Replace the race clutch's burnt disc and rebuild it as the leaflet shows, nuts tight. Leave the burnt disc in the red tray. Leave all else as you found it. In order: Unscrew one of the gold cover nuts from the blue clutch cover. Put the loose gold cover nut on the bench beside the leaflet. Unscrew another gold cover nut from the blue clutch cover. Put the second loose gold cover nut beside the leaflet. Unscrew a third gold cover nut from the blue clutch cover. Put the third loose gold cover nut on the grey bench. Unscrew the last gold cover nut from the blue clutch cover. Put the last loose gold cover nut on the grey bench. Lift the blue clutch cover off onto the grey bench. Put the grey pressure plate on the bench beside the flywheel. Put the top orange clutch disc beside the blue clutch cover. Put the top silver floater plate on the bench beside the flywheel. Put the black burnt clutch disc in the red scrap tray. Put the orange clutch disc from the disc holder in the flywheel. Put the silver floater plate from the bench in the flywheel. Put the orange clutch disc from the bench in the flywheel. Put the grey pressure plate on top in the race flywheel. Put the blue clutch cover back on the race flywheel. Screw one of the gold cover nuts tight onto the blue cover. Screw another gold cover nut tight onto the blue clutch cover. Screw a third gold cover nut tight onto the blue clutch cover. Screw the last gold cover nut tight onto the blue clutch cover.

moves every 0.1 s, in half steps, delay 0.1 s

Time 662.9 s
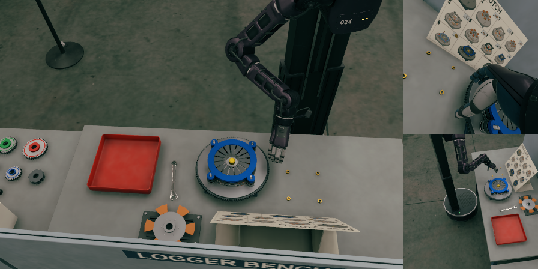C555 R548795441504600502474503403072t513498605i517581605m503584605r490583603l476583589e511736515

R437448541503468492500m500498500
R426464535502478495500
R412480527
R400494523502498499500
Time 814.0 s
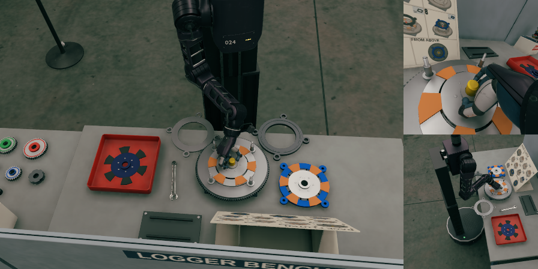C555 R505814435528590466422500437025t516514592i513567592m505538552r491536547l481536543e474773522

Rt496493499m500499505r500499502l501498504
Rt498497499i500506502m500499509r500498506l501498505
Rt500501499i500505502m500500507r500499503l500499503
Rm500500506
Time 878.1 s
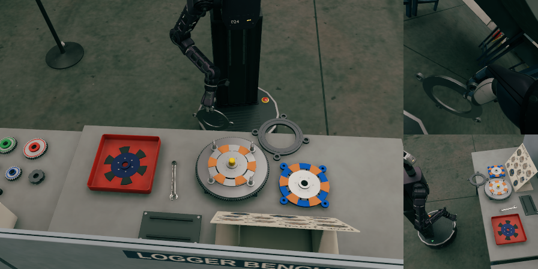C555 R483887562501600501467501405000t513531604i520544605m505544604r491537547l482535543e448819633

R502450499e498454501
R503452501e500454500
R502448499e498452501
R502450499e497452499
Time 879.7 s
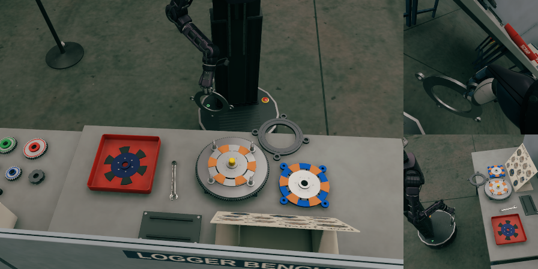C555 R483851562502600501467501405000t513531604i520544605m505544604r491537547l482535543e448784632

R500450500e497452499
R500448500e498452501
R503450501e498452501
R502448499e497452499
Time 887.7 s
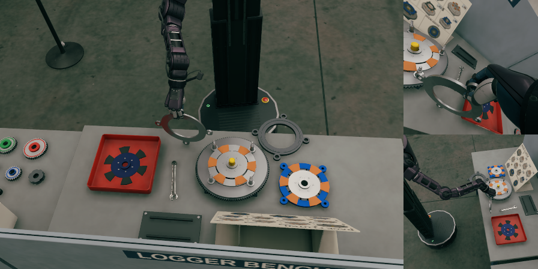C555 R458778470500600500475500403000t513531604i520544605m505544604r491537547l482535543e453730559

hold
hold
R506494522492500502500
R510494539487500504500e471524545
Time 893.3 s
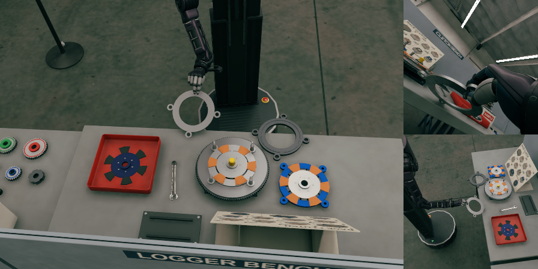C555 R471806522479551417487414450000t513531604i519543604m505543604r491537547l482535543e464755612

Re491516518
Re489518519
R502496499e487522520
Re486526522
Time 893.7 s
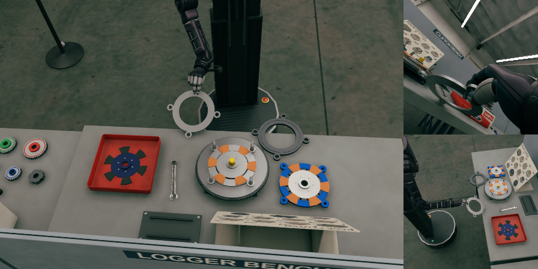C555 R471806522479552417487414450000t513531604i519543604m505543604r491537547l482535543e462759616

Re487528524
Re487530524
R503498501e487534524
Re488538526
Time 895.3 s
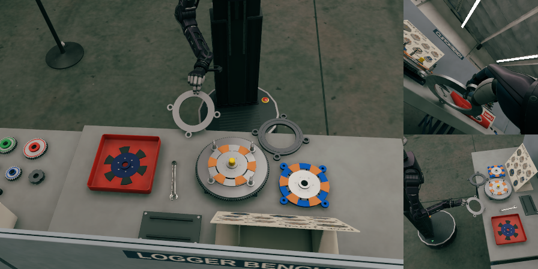C555 R471806522479552417487414450000t513531604i519543604m505543604r491537547l482535543e458787631

Re505546511
Re504544509
Re503536507
Ri496482490m498482488e502528504
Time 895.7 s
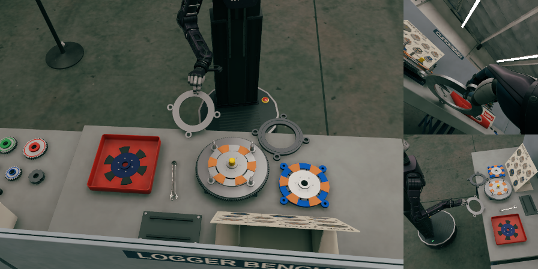C555 R471805522479552417487414450000t513531604i519543604m505543604r491537547l482535543e460798633

R503500501e501522502
Re501518502
hold
Re498510501
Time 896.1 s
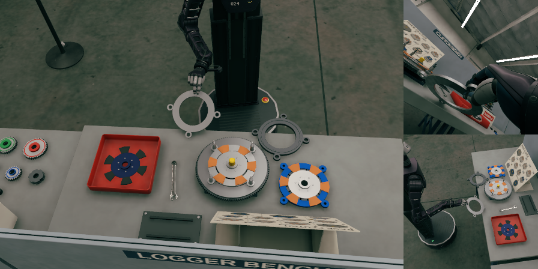C555 R471806522479551417487414450000t513531604i520544604m505543604r491537547l482535543e460801633

hold
hold
hold
R501508502496500502500
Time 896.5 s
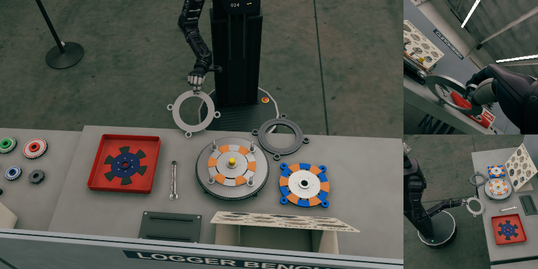C555 R471806522479551417487414450000t513531604i520543604m505543604r491537547l482535543e460802633

R504520505490500503500
R505528506488500503500
R506528504488500503500e498500496
R502524495488500503500e496502487
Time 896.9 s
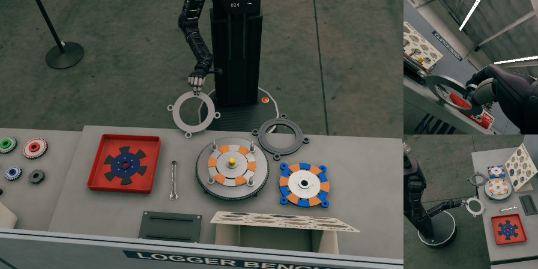C555 R471809523478546414489411455000t513531604i520543604m505543604r491537547l482535543e460802633

R502524486490500503500
R501524479490500503500
R500522478492500502500
R499520476492500502500t506542470
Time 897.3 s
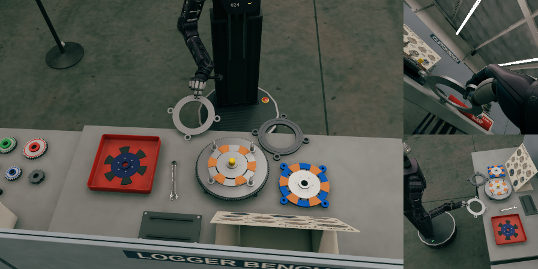C555 R471814520477539411490408462000t513531604i520543604m505543604r491537547l482535543e458803628

R499518471492500502500
R500518469492500502500
R499516467494500501500
R499516471496500502500
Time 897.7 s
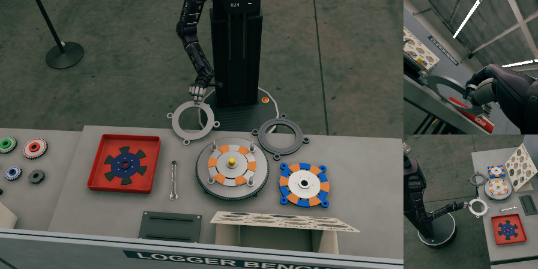C555 R471817515476534409491406468000t513531604i520543604m505544604r491537547l482535543e458804622

R499514474496500502500
R500512478496500502500
R500510478496500502500
R500506487498500501500i496483491
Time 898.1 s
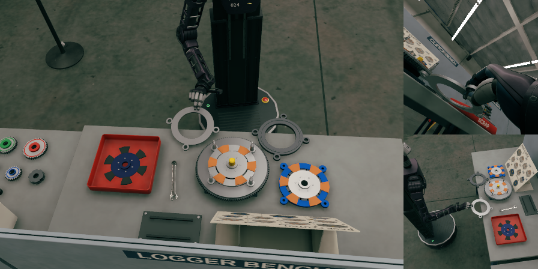C555 R470820510476530408492405471000t513531604i520543604m505544604r491537547l482535543e458805615

R502504495
R502500499
hold
hold
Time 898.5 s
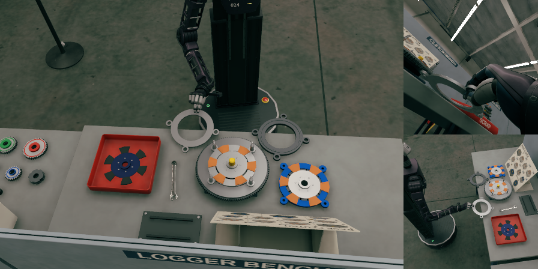C555 R470821508476529407493404472000t513531604i519543604m505544604r491537547l482535543e459805613

R502502495
R501504488500500500500
R499506485498500501500
R500508487
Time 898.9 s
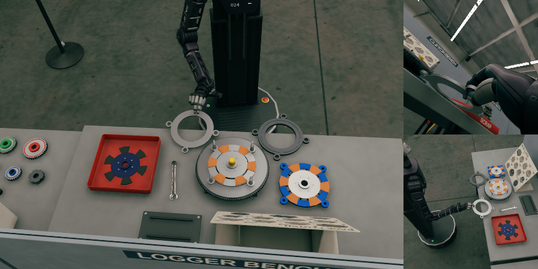C555 R470822507476528407493404473000t513531604i519543604m505544604r491537547l482535543e459805611

R501510493498500501500
R503514496496500500500
R503516501496500500500
R503516501496500500500
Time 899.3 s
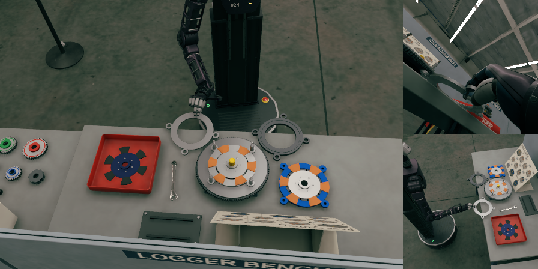C555 R470824506476525406493403476000t513530604i519543604m505544604r491537547l482535543e460805609

R501520502495500503500
R501520502495500503500
R502514499
hold
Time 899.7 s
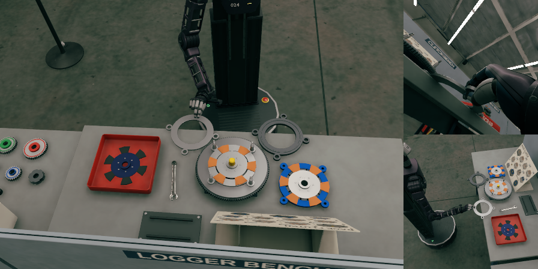C555 R470828506475521405495402480001t513530604i519543604m505544604r491537547l482535543e461805605

hold
hold
R503500501
R504500503
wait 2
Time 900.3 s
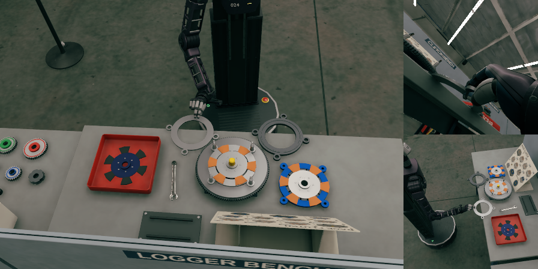C555 R470828506475521405495402480001t513530604i519543604m505544604r491537547l482535543e461805605

Rt501525489i498491496m499490495
R502500504t500499500i500499500m500499500
Rt500498500i500502500m500502500
Rt500496500i500504500m500505500
Rt500492499i501511500m500511500r500500501l500500501
Rt500484499i501520499m500519500r500498505l501497503
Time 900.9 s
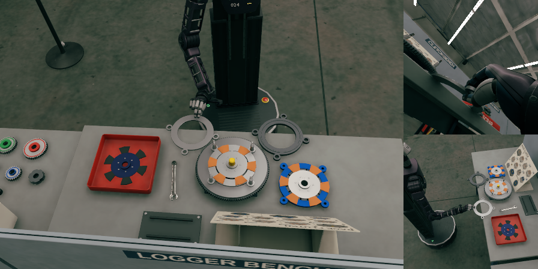C555 R470828506475521406495402479006t512527604i519546605m505546604r491537547l482535543e461805605

R502500499t500488500i501516500m500515501r500499503l500499503
Rt500493501i500509501r500498505l501498503
Rt500499501i500502501r500499504l500500504
hold
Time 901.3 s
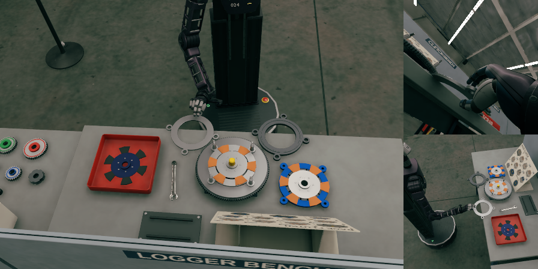C555 R470828506475522406495402479037t512514604i520564605m505563605r491535551l482533546e461805605

Rr500499502l500500503
Rr500500501
Rr500500501
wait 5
R503500507
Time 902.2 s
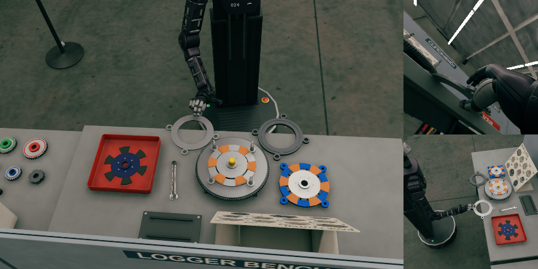C555 R470828506475522406495402479037t512515605i520564605m505564605r492534555l482533550e461805605

R506500517
R508500530
R510498539
R515498548
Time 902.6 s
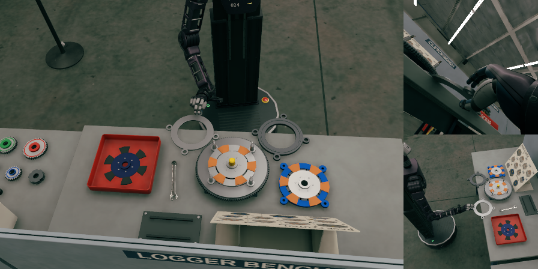C555 R471828511475522406495402479037t512515605i520564605m505564605r492534555l482533550e460806609

R516500557e499500549
R517500563e501498553
R515500559e501498548
R512500539
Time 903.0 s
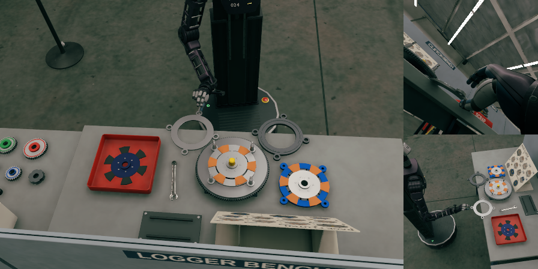C555 R474828522475522406495402479037t512515605i520564605m505564605r492534555l482533550e460805619

hold
R503498501
R502500499
hold
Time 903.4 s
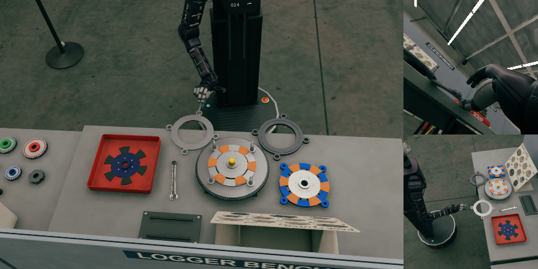C555 R475828524475522406495402479037t512515605i520564605m505564605r492534555l482533550e460805621

R502498499
R502488499e499490498
R502476499e499476498
R502464499e499462498
R502456499e500456500
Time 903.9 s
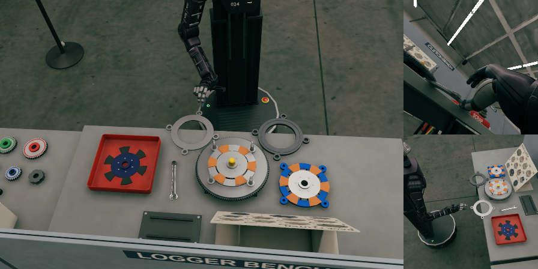C555 R475826524475522406495402479037t512515605i520564605m505564605r492534555l482533550e460803621

R502444499e497452504
R503440501e496450506
R501446502e497452504
R500452500e498454501
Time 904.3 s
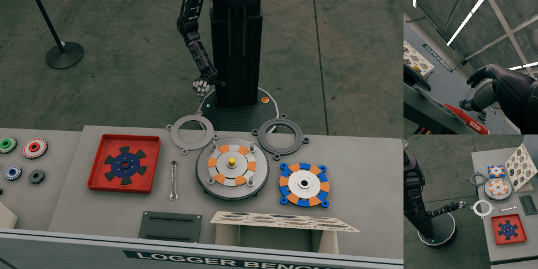C555 R475814524475522406495402479037t512515605i520564605m505564605r492534555l482533550e460792622

R502458499e499454498
R502456499e501454497
R502454499e500452500
R502450499e500452500
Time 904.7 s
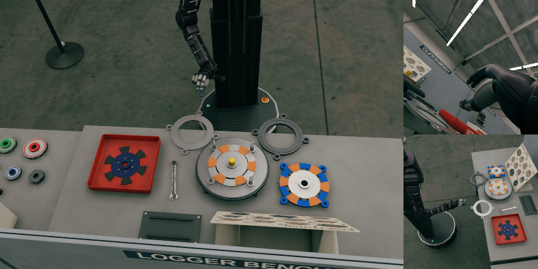C555 R474805524475522406495402479037t512515605i520564605m505564605r492534555l482533550e460783621

R503452501e500452500
R502452499e500452500
R502454499e499454498
R502456499e499454498
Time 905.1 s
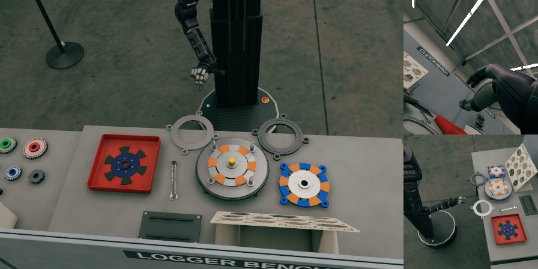C555 R475797524475522406495402479037t512515605i520564605m505564605r492534555l482533550e460776622

R502454499e499454498
R502454499e502454499
R502452499e500454500
R503454501e500454500
